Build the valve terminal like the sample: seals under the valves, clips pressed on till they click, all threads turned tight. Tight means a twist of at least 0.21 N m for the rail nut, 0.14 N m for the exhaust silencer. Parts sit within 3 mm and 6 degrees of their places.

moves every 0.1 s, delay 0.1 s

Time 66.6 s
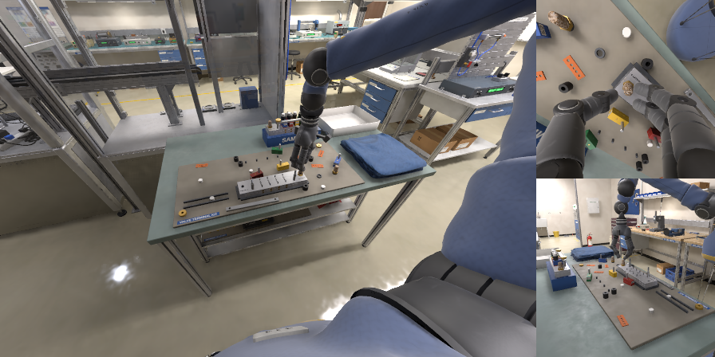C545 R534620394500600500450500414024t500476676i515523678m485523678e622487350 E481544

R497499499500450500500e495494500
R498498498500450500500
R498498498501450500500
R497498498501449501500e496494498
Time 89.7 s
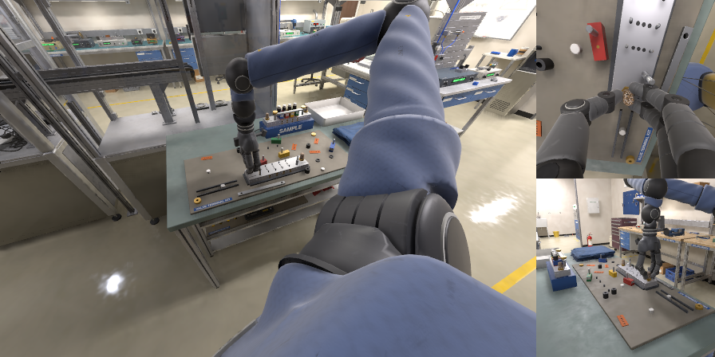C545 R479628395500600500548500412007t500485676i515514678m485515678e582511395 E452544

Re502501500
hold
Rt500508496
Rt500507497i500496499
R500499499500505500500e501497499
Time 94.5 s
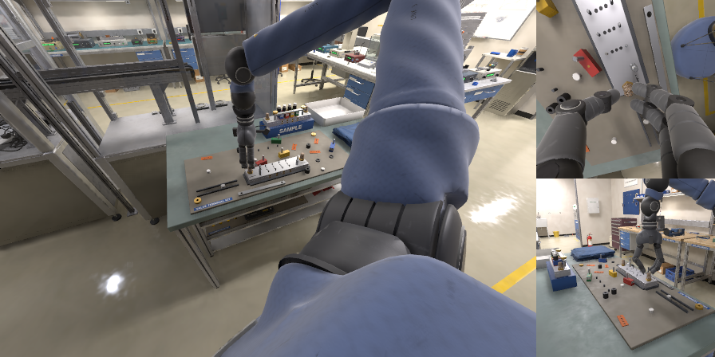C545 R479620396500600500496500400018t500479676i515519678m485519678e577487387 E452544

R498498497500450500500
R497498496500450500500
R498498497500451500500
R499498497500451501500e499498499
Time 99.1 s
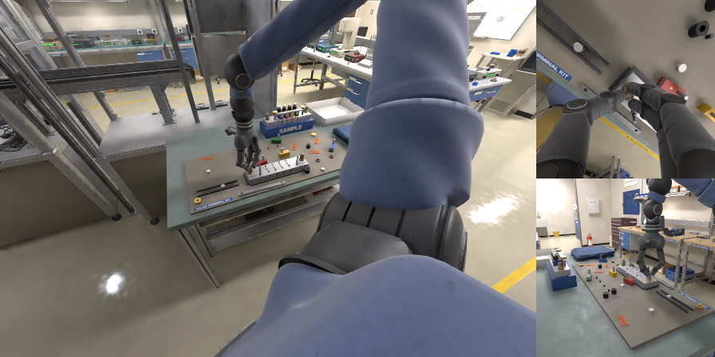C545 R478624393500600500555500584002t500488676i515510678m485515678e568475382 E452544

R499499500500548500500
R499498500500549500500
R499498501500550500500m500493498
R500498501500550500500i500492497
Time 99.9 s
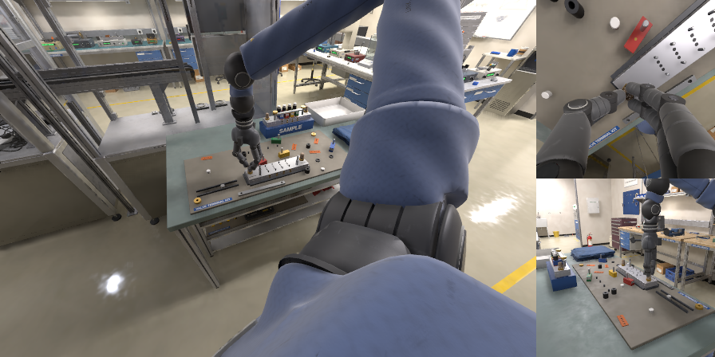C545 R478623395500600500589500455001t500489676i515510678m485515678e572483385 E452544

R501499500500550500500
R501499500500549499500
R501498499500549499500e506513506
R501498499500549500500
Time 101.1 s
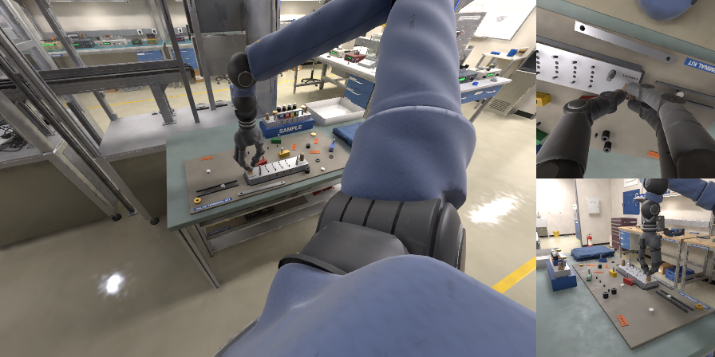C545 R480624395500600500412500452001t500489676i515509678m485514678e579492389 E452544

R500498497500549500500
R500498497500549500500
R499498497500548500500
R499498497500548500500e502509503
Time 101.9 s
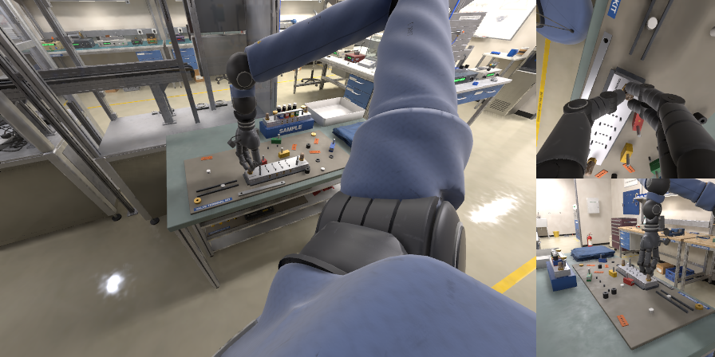C545 R480623393500600500438500578001t500488676i515509678m485514678e580496390 E452544

R499498498500519500500
R500498499501509500500i500494498
Rt500506498i500496498m500496498
hold
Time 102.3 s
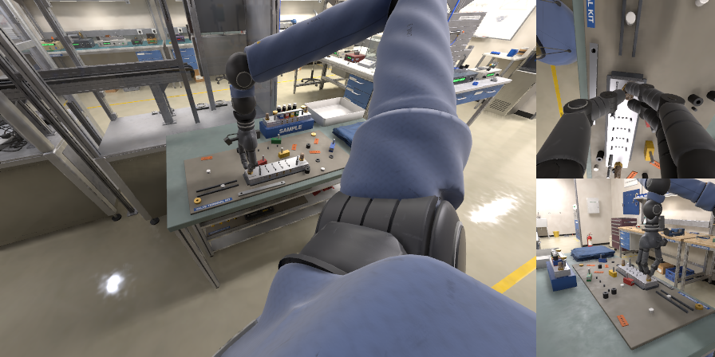C545 R480624393500600500458500591001t500488676i515509678m485514678e580497391 E452544

Rt500507497i500495498m500495498
Rt500504498i500497499m500497499
Rt500501500i500499500m500499500
Rt500499500i500501500m500501500
Rt500497500i500503500m500503500
Rt500496500i500504500m500504500
Rt500493500i500510500m500507500
Ri500511500m500507500
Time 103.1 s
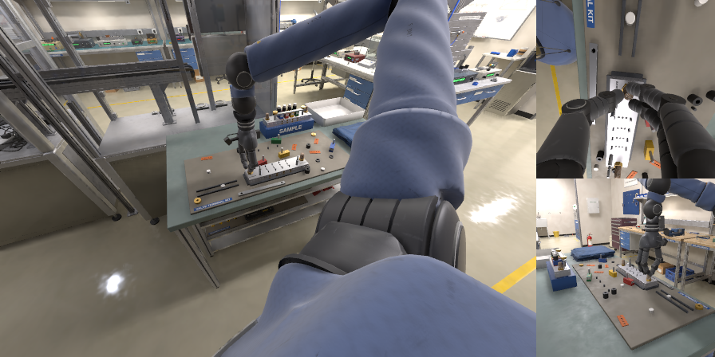C545 R480623393500600500458500591006t500485676i515510678m485517678e580497391 E452544

Ri500511500m500503500
Ri500505500m500499500
Rt500499500i500500501
hold
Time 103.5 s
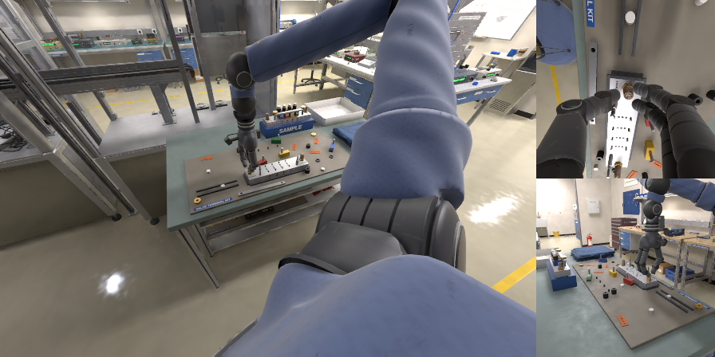C545 R480623393500600500458500591019t500480677i515522678m485522678e580497391 E452544

Ri500498500
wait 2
R500497498m500500501
R500493498
R500491499500497500500
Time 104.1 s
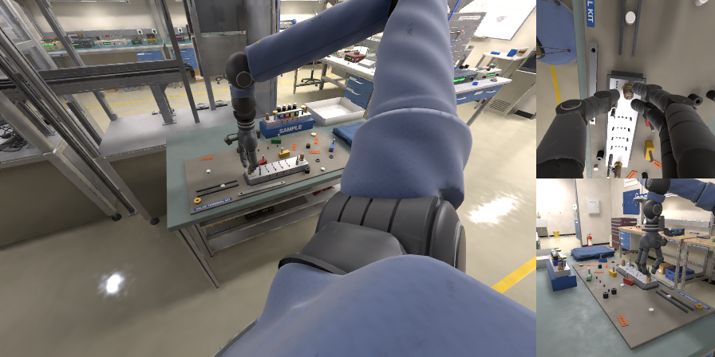C545 R480623393500600500458500591018t500479677i515520678m485520678e580497390 E452544

R500491499500491500500
R501493499500481500500e503502499
R501496499500468500500e502502500
R501498500500458500500e499494497
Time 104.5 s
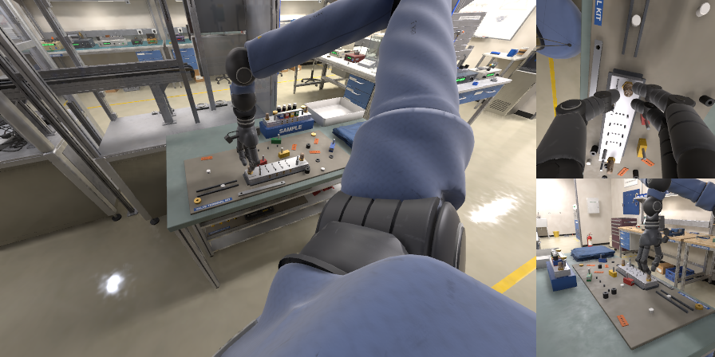C545 R480620393500600500446500584018t500479677i515520678m485520678e581496390 E452544

R501499501500454500500
R501498501500452500500
R501498501500452500500
R501498501500452500500
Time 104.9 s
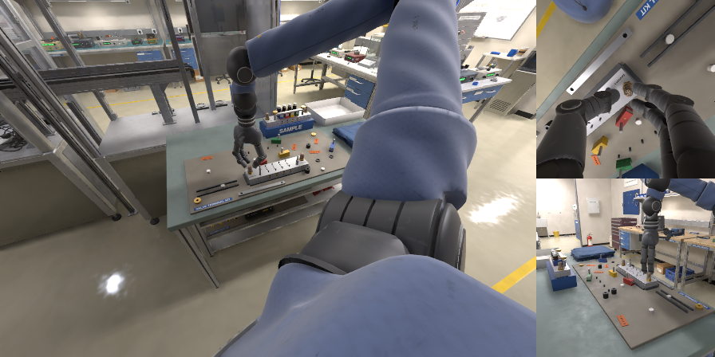C545 R480620394500600500406500534018t500479677i515520678m485520678e580493388 E452544

R500499501500451500500
R499498501500451500500
R499498501501451500500
R499498501501451500500
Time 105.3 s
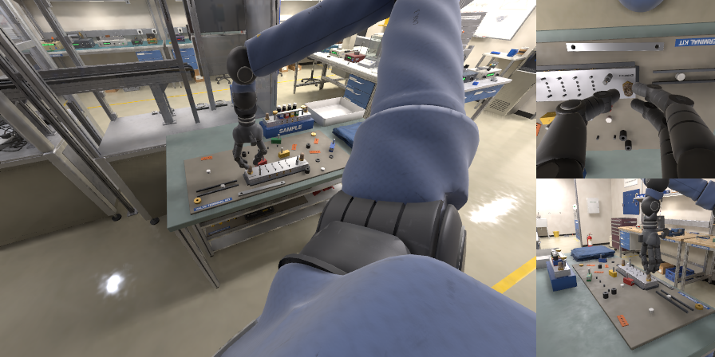C545 R480620395500600500407500464018t500479677i515520678m485520678e579489387 E452544

R498498501500452500500e498500501
R498498500500452500500
R498499500500451500500
R498498499500451500500
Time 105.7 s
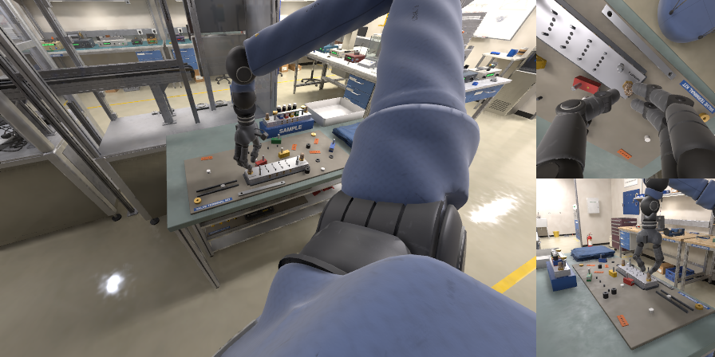C545 R480620396500600500453500412018t500479677i515520678m485520678e577487386 E452544

R498498498500452500500
R497498498500452501500
R497499498500451501500
R498499498500451500500
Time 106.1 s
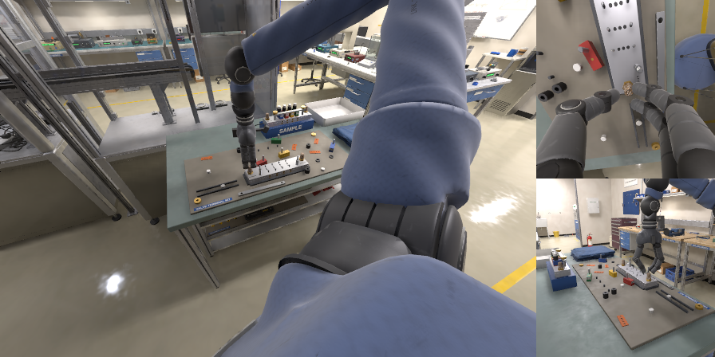C545 R479620396500600500523500403018t500479677i515520678m485520678e575483385 E452544

R498499497500450500500
R498498497500449500500
R499498496500449501500e498497498
R500498496500450501500e499497498
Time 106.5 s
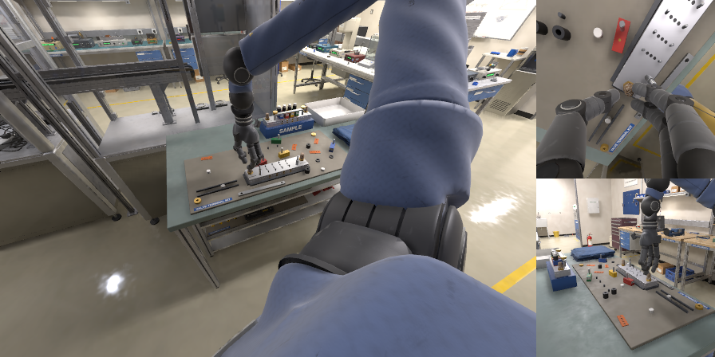C545 R478620395500600499582499443018t500479677i515520678m485520678e571479383 E452544

R500498496500450501500e498496498
R499498496501451500500e496494498
R500499496501451500500
R501498497500452500500
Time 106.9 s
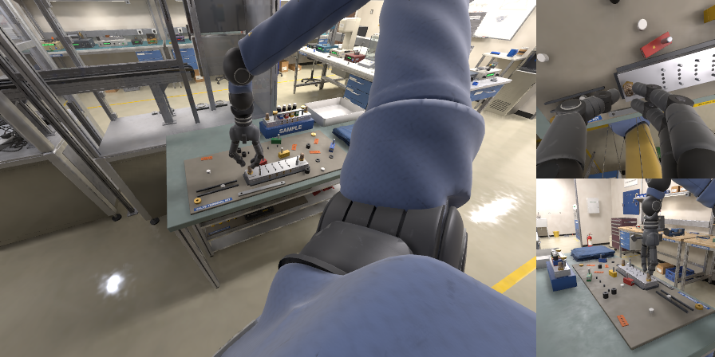C545 R478620394500600500599500513018t500479677i515520678m485520678e569476382 E452544

R501498497500451500500
R502498497500452500500
R503499497500452500500
R502498497500453500500
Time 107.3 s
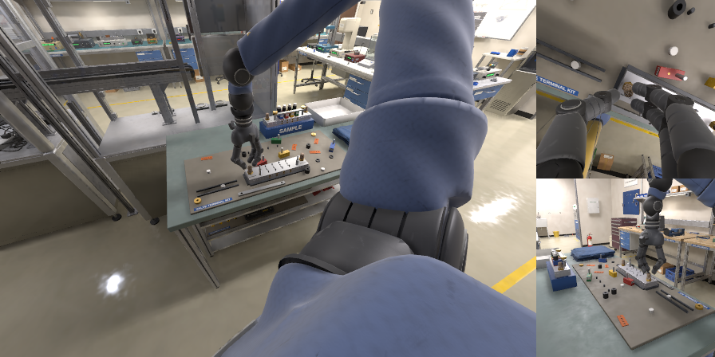C545 R478620393500600500566500575018t500479677i515520678m485520678e567472380 E452544

R502499497500455500500
R501501498500465500500
R501504499500477500500
R501506499500488500500
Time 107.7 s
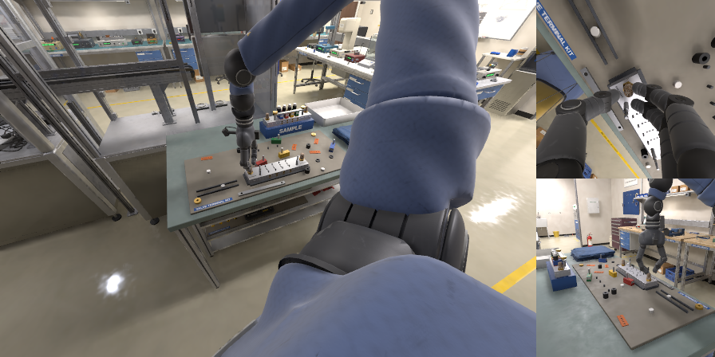C545 R479621393500600500510500600018t500479677i515520678m485520678e565469378 E452544

R501506499
R500503498
R500500498500500500500
hold
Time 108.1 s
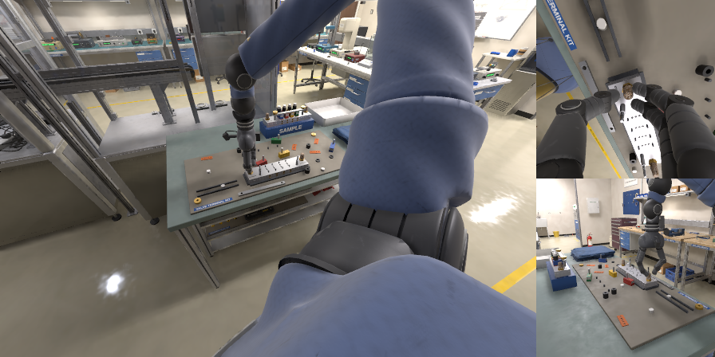C545 R479623393500600500499500600018t500479677i515520678m485520678e564470379 E452544

hold
R500499499t500505500i500495500m500494500
R500500499
Rt500505500i500495500m500494500
R500499499500501500500t500505500i500495500m500497499
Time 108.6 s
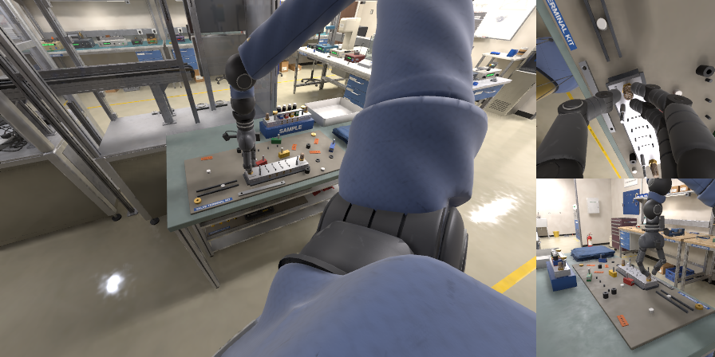C545 R479624393500600500499500600012t500482677i515517678m485516679e564470379 E452544

R500498498500507500500t500505500i500495500m500499499
R499498498500516500500t500505500i500495500
R499499499500528500500t500499500i500494500
R498499499500539500500t500501499i500496499
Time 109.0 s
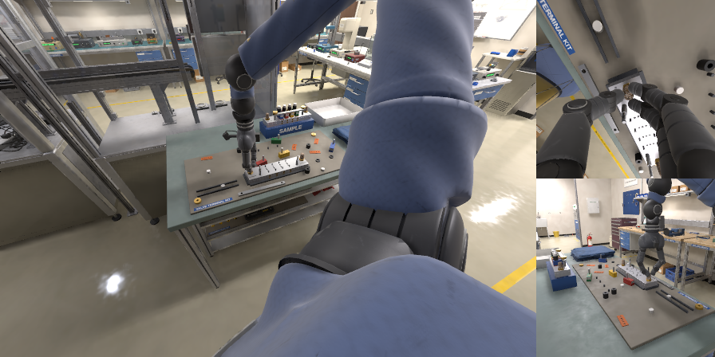C545 R479624393500600500510500599005t500487677i515513679m485516678e565470379 E452544

R498499500500545500500t500505498i500497498m500496499
R498499500501548500500t500510496i500496497m500493497
R499498500501549500500t500512496i500495498m500491497
R499498500500549500500m500491497
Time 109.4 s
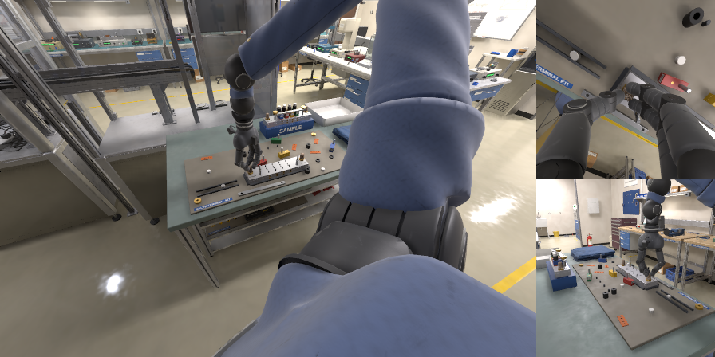C545 R478624393500600500566500575003t500487677i515510678m485516678e566474381 E452544

R499498500500548500500t500510496
R500499501500549500500i500495498
R500499501500551500500m500492497e508515507
R500499501500552500500
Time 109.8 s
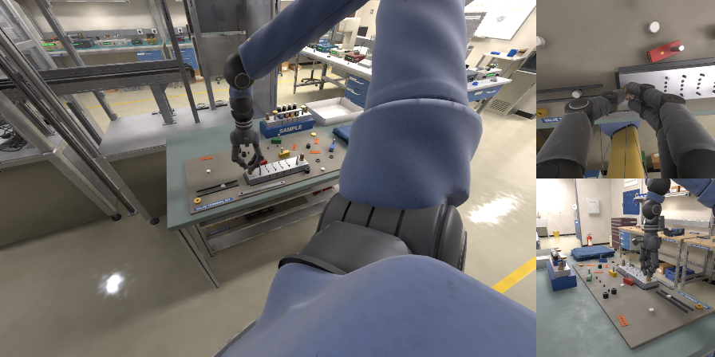C545 R478624394500600500599500513001t500489677i515510678m485515678e568477383 E452544

R501499501500551500500m500491496
R501499500500551500500i500494497m500492497
R501499500501551500500
R502498500500551499500
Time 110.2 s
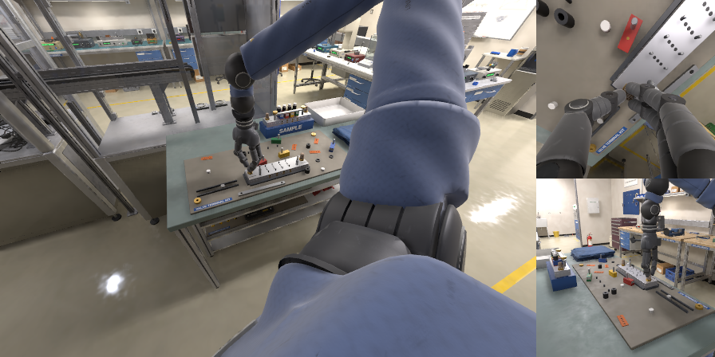C545 R478624395499600499581500441000t500489676i515509678m485515678e572482385 E452544

R502498499500550499500
R502499499500550500500
R502498499501549500500e509514505
R502498498500549500500
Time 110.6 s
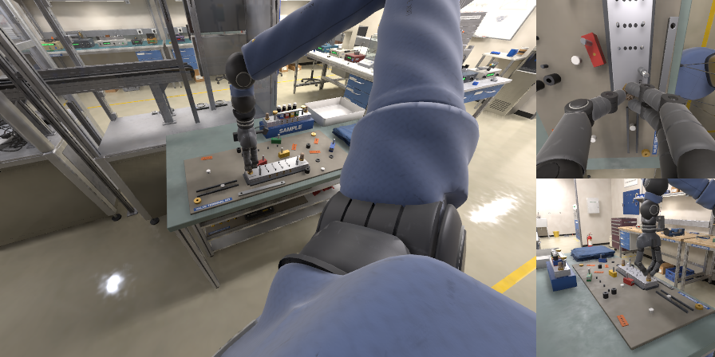C545 R479624396500600500520500402000t500489676i515509677m485515678e574485386 E452544

R501499498500549500500
R501498498500549500500
R501498497500548500500e507515505
R501498497500548500500e508518506
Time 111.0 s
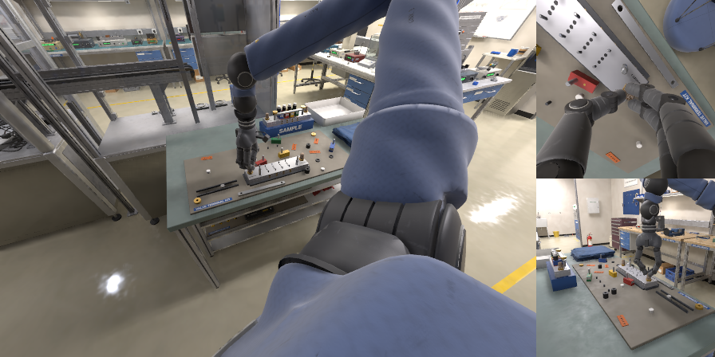C545 R480624396500600500450500413000t500489676i515509677m485515678e577489387 E452544

R500498497500549500500
R500498497500549500500e504511504
R499498497500548500500
R499498497500549500500
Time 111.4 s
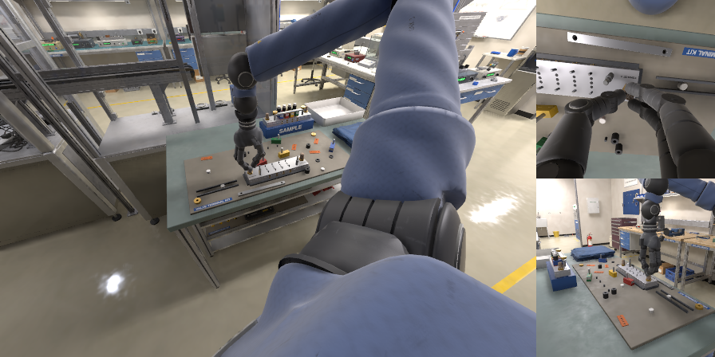C545 R481624395500600500406500467000t500489676i515508677m485515678e580494389 E452544

R499498497500549500500e502508502
R499498497500549500500
R498498498500548500500e502509503
R498498498501547500500
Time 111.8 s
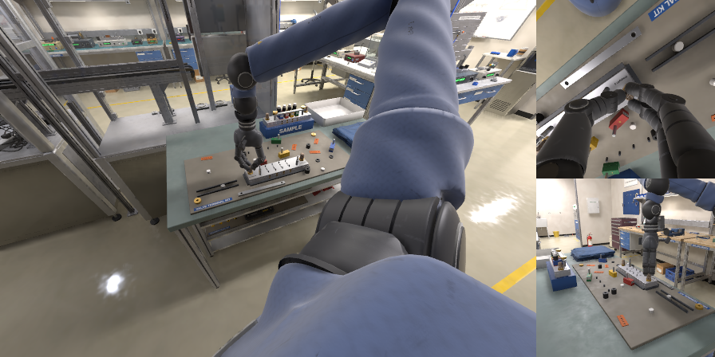C545 R481624394500600500407500537000t500489676i515508677m485515678e580496390 E452544

R498498498501545500500
R498498498500536500500
R499498499500525500500
R500498499500514500500
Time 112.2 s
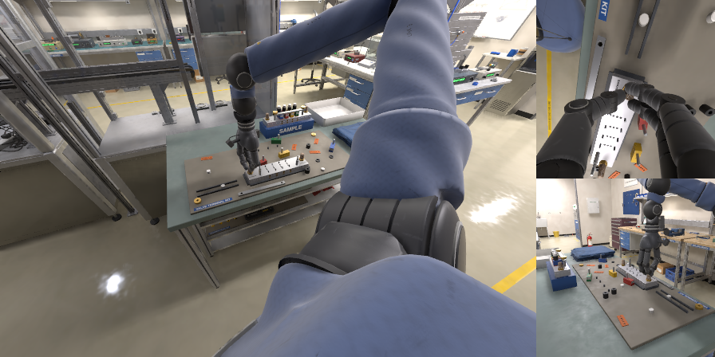C545 R480624393500600500446500584000t500489676i515508677m485514678e580497391 E452544

hold
hold
hold
Rt500506497i500499499m500495498
Rt500498499i500505501m500500499
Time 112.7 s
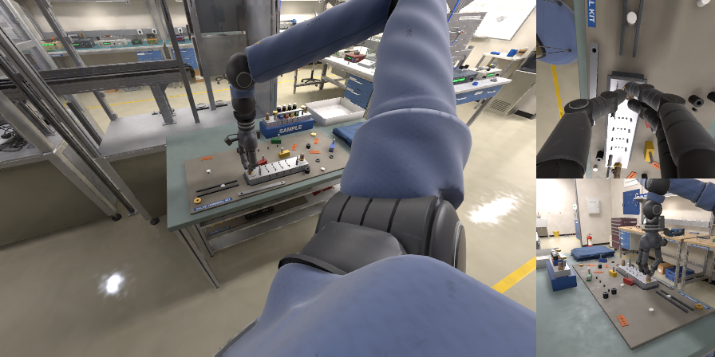C545 R480624393500600500457500590000t500489676i515508677m485514678e580498391 E452544

Rt500491500i500511501m500504500
Rt500490500i500512501m500505500
Rt500492501i500513502m500505501
R500499499
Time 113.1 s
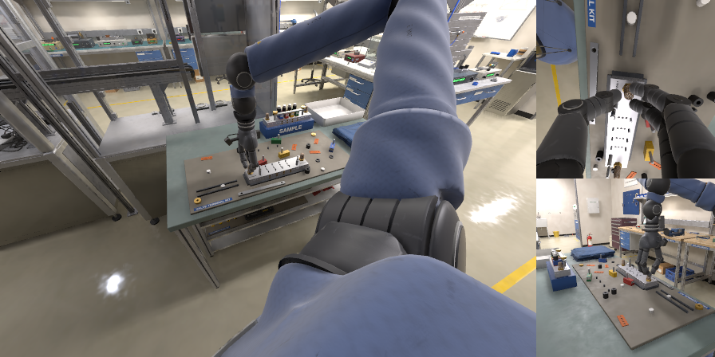C545 R480624393500600500457500590015t500480676i515517677m485518678e580498391 E452544

Rt500499500i500502501m500501500
Ri500499500
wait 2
Ri500499500
R500498499
R500495499
